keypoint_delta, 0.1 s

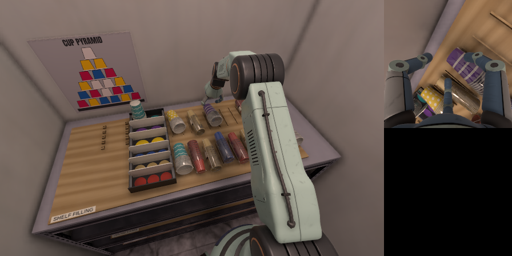R 97 624 761, -12 91 39, 27 41 -87, 70, tips 0 -43 146, 38 21 146, -37 22 146. Base. Camera 737, 0 75 66, 100 0 0

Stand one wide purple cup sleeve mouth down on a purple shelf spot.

R499511504501502496499498504t500499500i500501500m500500500 B500500500
